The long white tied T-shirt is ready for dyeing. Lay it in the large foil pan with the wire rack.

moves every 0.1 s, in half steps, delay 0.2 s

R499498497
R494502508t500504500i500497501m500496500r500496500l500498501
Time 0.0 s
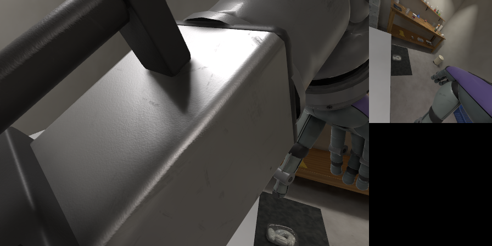C524 R546543307500600500592500539093t515490622i521603619m504605623r487605619l472601598e507508279

R487506525t500506501m500498500
R478514549500502500500t501520502i500491503m500494501l500498501
R470522572500504500500t500501500i500499501m500498500
R463528589500504500500t500508500i500496501m500496500
R460530596503504499500t500491498i500503499m500501499
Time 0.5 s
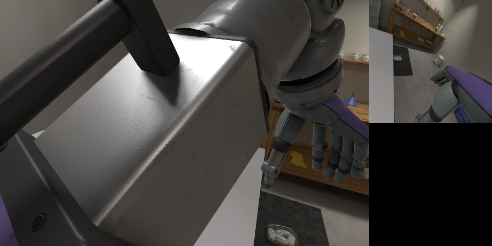C524 R542546317500600499593500538081t515503624i521597621m504600623r487601620l472599600e504510288

R459530598503504499500
R459532598502504501500t500493499
R459530598502504501500
R459530598502504501500
R459530598502504501500
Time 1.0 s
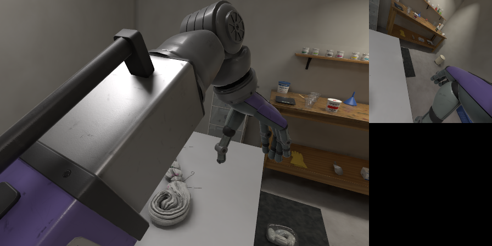C524 R533554341500600499594500534091t515495622i521600620m504601622r487601620l472599600e498516307

R459530598502504501500
R460530596500504500500
R459532598500504500500
R459532598503504499500
R461532599503504499500
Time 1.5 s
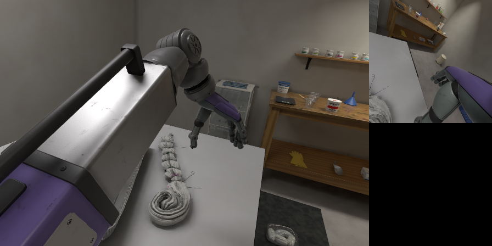C524 R523562368500600499595500530091t515495622i521600620m504601622r487601620l472599600e490522332

R462536597502506501500
R463542595502506501500
R462548590502506501500
R462554586
R466560583503502499500
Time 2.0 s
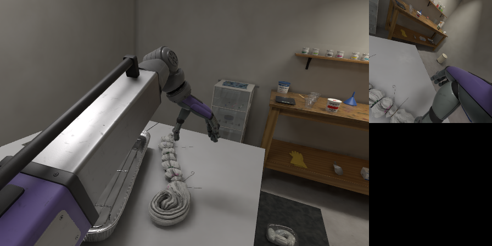C524 R512575397500600499597500525091t515495622i521600620m504601622r488601620l472599600e480532363

R468568578
R472574569502502501500
R476576555
R482566540
R487550525
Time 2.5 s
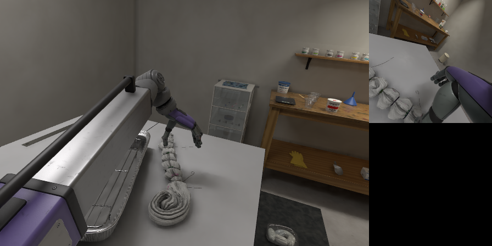C524 R505594417500600500597500523091t515495622i521600620m504601622r487601620l472599600e474548382

R494528508
R497510501
hold
hold
hold
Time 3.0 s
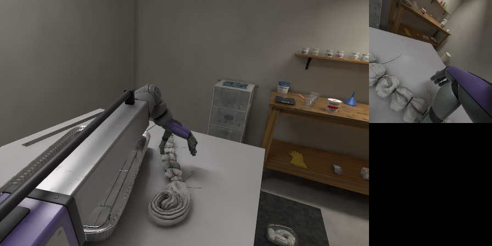C524 R503601421500600500597500523091t515495622i521600620m504601622r487601620l472599600e472554386

hold
hold
R500494496
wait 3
R491514492t500503500i500501500m500495500r500497500
R481532487t500505500i500499500m500494500r500495500l500499501
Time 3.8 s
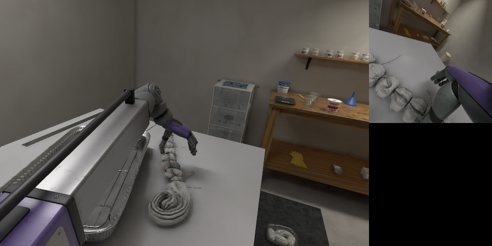C524 R503601421500600500597500523091t515495622i521600620m504601622r487601620l472599600e472554385

R479550488t500505500m500494500
R483558490500502500500t500505500m500494501r500496500
R488556493t500505500m500494500r500496500l500497501
R493540495t500504500i500497501m500495500r500496500l500497502
R497520497t500504500i500494502m500495500r500496500l500498501
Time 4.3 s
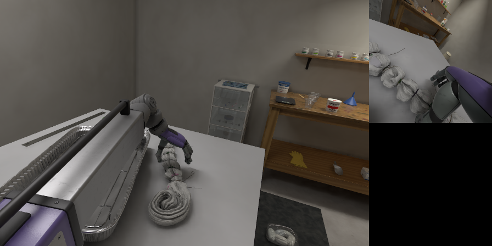C524 R500611419500600500598500522081t515500622i521599620m504594623r488596620l472598600e469563384

R497504497i500491502m500495500r500496500l501500500
Rt500503500i500490502m500495500r500495500l501498501
Ri500499500m500495500r500495500l500496502
Rt500502500i500499500m500495500r500496500
Rt500503500i500497500m500495500r500495500l500496502
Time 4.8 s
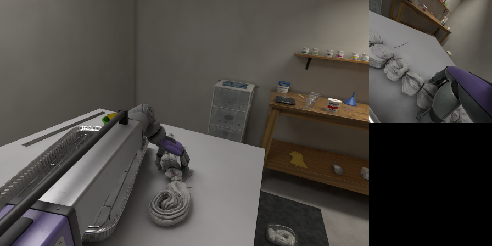C524 R499617418500600500598500522066t515506622i521588623m504584623r488588620l472594602e468568383

Ri500492501m500495500r500495500l500496501
Rt499503500i500492500m500495500r500495500l500496501
Rt499503500i500494500m500495500r500495500
Rt500504500i500496500m500495500r500495500l500501500
Rt500504500i500495500m500494500r500495500
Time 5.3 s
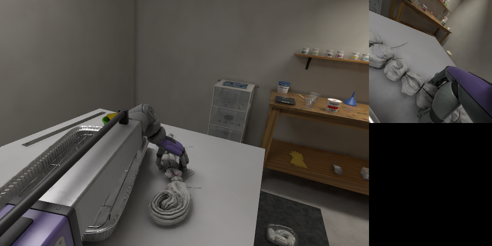C524 R499617418500600500598500522055t515510622i521581623m504578623r488581620l472588604e468568383

Rt500505500i500495500m500494500r500495500
Rt500506500i500495500m500493500r500495500l500497501
Rt500506500i500495500m500493499r500495500l501496501
Rt500506500i500495500m500492499r500494500l501496501
Rt500507500i500495500m500492499r500494500l500497501
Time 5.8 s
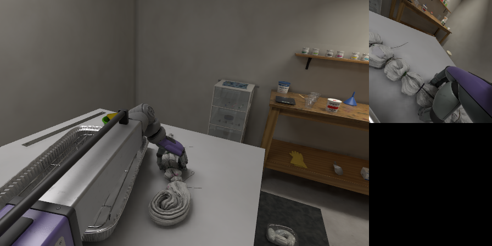C524 R499616418500600500598500522048t515512622i521575623m504574624r488574620l472588605e468568383

Rt500502499i500494500m500492499r500494500l500499500
Ri500494500m500492499r500494500l500498501
Ri500493500m500492499r500494500l500497501
Ri500492499m500492499r500494500l500496501
Rt499502500i500492499m500492499r500493499l500496501
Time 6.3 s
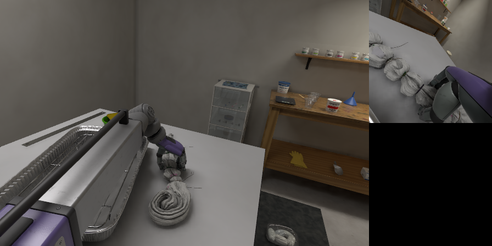C524 R499617418500600500598500522040t516512622i521568623m504567624r488564620l472583606e468568383

Ri500493499m500492499r500493499l500495501
Rm500492499r500493499l500495501
Rt499503499i500495499m501492499r500494500l500495501
Ri500495499m501491499r500494500l500495500
Rm500491498r500494500l500496500
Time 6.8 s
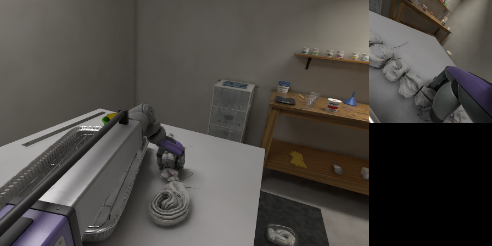C524 R499617418500600500598500522035t516511623i521562623m503559624r487556620l472575608e468568383

Rm500496498r500493499l500496500
Ri500495499l500494500
R499494497i500495499l501494500
R500480496i500495499l501494500
R501462494501498498500i500495498l500495500
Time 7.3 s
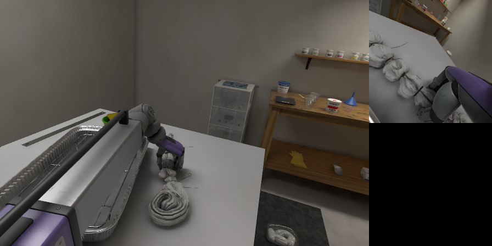C524 R499617418500600500598500522032t517511623i521559622m504556624r487550620l472569608e468568383

R500444491503496499500i499495498l500495500
R498432490i499496499l500495500
R499426488504498502500i499504501l500495500
R498426490504496502500i500503501l500494499
R499428488i500499499l501495499
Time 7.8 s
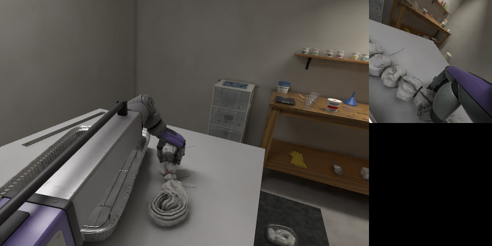C524 R499604417500600501597500524030t516511623i521557621m504555623r487549620l472559608e469556380

R499428487502498501500i500496499l501495499
R499428487502498501500i500499500l500499500
R500428485502498501500i500502500l500499500
R498428484502498501500i500501500l500497499
R499428482503498499500i500496499
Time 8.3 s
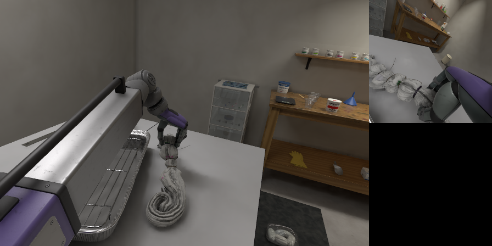C524 R499586414499600504596500526031t516511623i521559622m504555624r487549620l472553607e469540377

R497428481503498499500i500497499
R497428481502498501500i500500501
R499428482502498501500
R500428480502498501500
R500428480i500498499
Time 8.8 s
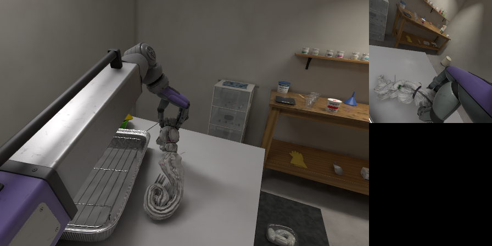C524 R498568411499600506596500528031t516512623i521559622m504555624r487549620l472549606e469524372

R497428481502498501500i500495499
R497426481i500499500
R498418479502498501500i500501500
R498406475502498501500i500498499
R497394472502498501500i500495499
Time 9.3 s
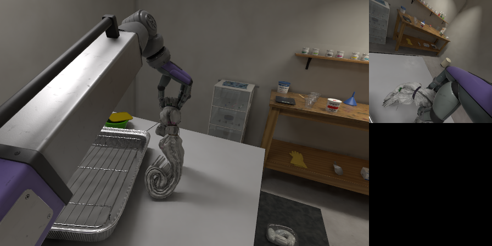C524 R498549406498600507595500530031t516512623i521559622m504555624r487549620l472549606e470507367

R494386469502498501500i500498499
R485392465502498501500i500501500
R458410455502498501500i500499499
R430436450502500501500i500495498
R410466447i499500500
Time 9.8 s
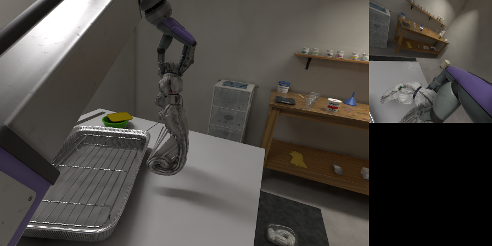C524 R496522399497600509595500532031t516512623i521559622m504556624r487549620l472549606e467484359

R400492449500502500500i499503501
R395504450
R385508447499502502500i500499500
R395508451i500496499
R400510454499504502500
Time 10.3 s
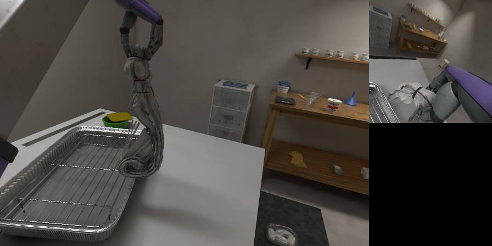C524 R471517386498599510595499530031t516512622i521560622m504556624r487549620l472549606e444483347

R413508459i500497499
R428506464i500501500
R448504475
R464502482
R483500490i500501500
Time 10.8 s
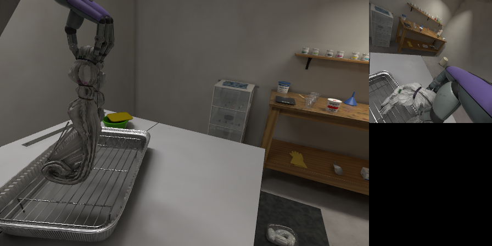C524 R449519376498599510596499528031t516512622i521559622m504556624r487549620l472549606e426485339

R493498495500502500500
R499498497t499508499i500502501m500496499r501505500l500506502
Rt500517497i500497499m500494497
Rt501526494i500491498m501490496l500504501
Rt501526493i500488497m501487495r500498500l500498500
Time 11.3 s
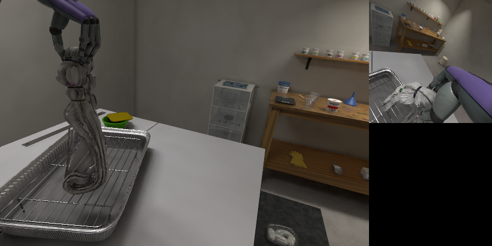C524 R446520375498599510596499527030t516514622i521561622m504556624r487551620l472553607e424486338

Rt501524493i499488496m501486495r500496500l500496499
Rt501524494i499487496m501485495r500495500l500495499
R500498496i499487496
Rt500524493
R499498497t500526492i500486495
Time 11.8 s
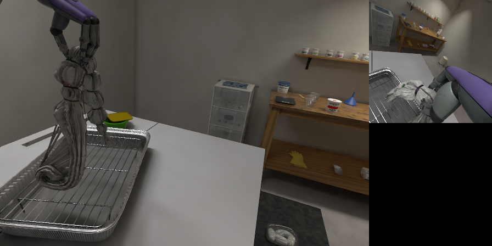C524 R446520375498599510596500527018t517522621i520557621m502553625r488550620l472551606e424486338

hold
Rt500527492i499487495
hold
Rt500527492i498486495
Rt500527491
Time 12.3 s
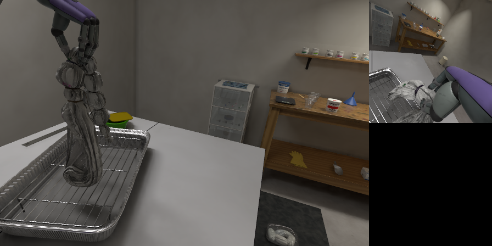C524 R446520375498599510596500527014t518524622i521554621m502552625r488548620l472550606e424486338

hold
R501508498
R500524500i501486495
R500542509
R499556517
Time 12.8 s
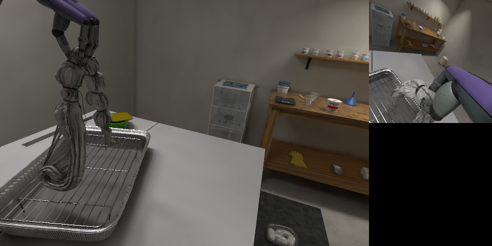C524 R446522375498599510596500527013t518525622i519553621m502551625r488548620l472550606e424488338

R500562524499500502500t500528490i498486494
R499560532t500529490
R498552540498500499500
R497544547
R495538550498502499500
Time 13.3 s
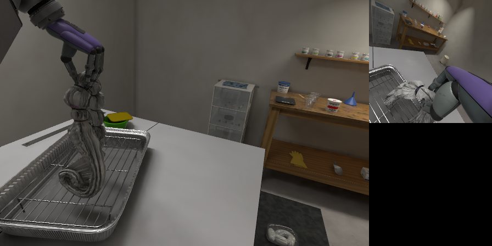C524 R446537382497600509596500527012t517525622i519553621m502551625r488548620l472550606e424502346

R494538552
R489542550498502499500
R483546543498502499500
R478550536498502499500
R475552528497502501500
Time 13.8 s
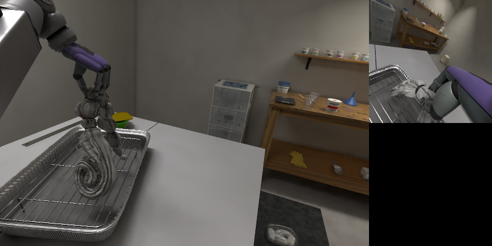C524 R444549396498600507597500526012t517526622i519554621m502551625r488548620l472550606e422511360

R471556520496502500500
R469558517496502498500
R470558513498502499500
R472560509498502499500
R473560506498502499500
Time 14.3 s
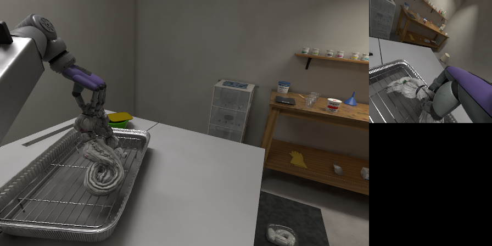C524 R437564403499600503597500524012t517526622i519554621m502551625r488548620l472550606e415524368

R476562505497502501500
R479564502497502501500
R482564501
R485564500498502499500
R486560498
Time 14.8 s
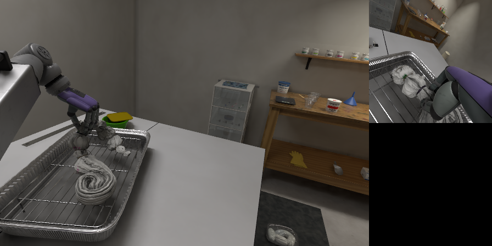C524 R431582405499600501598500522012t517526622i519554621m502551625r488548620l472550606e409539370

R488556497
R491552496
R493542497498500499500
R495534498t501528490
R496520498
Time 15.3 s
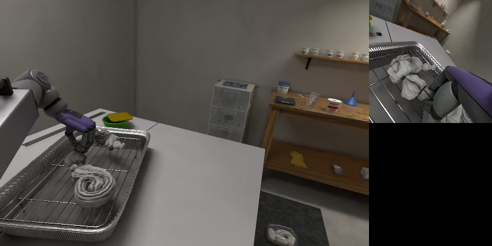C524 R427597405500600500598500522012t517526622i519553621m502551625r488548620l472550606e407552371

R497508497
hold
hold
hold
Rt500520495i501493498m502497498r499507502l498507502
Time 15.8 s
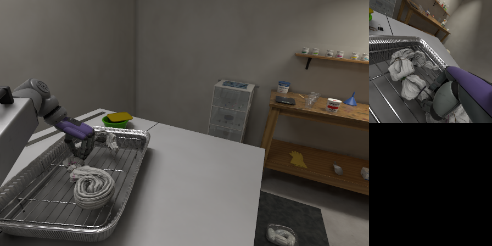C524 R427601405500600499598500522012t516526622i519553621m502551625r488548620l472550606e406554371

Rt499497501i503518503m500521502r498529504l495526502
Rt499476501i502537502m500541501r499545501l498542496
Rt500469499i501541499m501540498r500541497l501536494
Rt500472497m502524497r502523496l503519494
Rt502487497i500513497m502512496r501511497l503509496
Rt501497499r501504499l502506497
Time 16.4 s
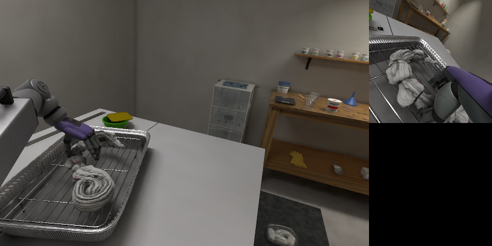C524 R427601405500600499598500522084t516497623i521596621m503595625r487597621l470593603e406555371

Rl501504498
R501486498m500501500
R501472498t498500500
R501452498
R499432497t499500500
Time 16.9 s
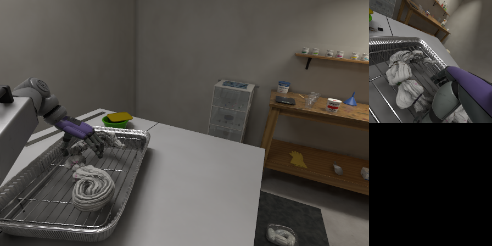C524 R427599405500600499598500522092t516494622i522600620m504601623r488601620l471599600e406552371

R499418497
R501412498
R501416498
R502422496
R499436497
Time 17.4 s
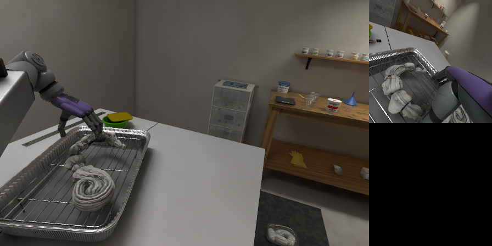C524 R427579405500600500598500521092t515494622i522600620m504601623r488601620l471599600e406535371

R499456497
R499476497
R501488498
hold
hold
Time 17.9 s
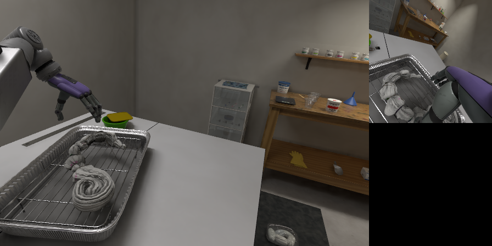C524 R427569405500600499598500522092t515494622i522600620m504601623r488601620l471599600e406526371

hold
hold
hold
hold
hold
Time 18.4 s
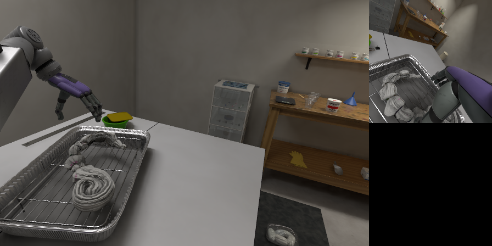C524 R427569405500600499598500522092t515494622i522600620m504601623r488601620l471599600e406526372

hold
hold
hold
hold
hold
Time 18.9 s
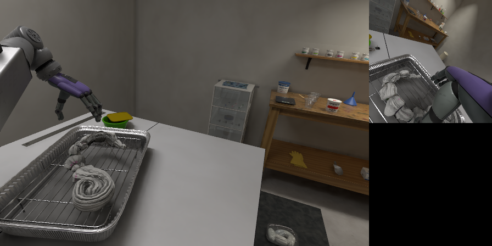C524 R427569405500600499598500522092t515494622i522600620m504601623r488601620l471599600e406526372

done
